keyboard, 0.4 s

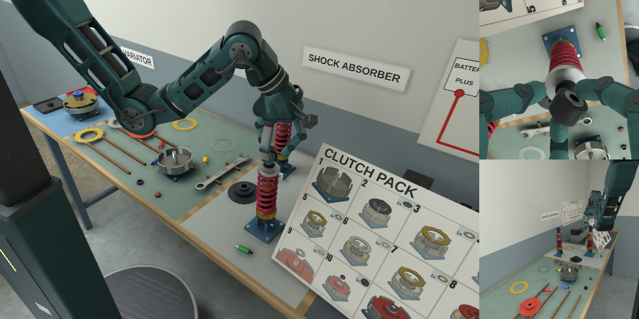R 75 396 559, 0 100 0, -100 0 -5, 32, tips 0 -23 151, 22 13 152, -22 12 152. Base. Camera 1442, 0 60 80, 100 0 0

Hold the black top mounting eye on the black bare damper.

> a8 r1 q5 z17 thumb 0 -8 1 index 6 2 1 middle -6 2 1
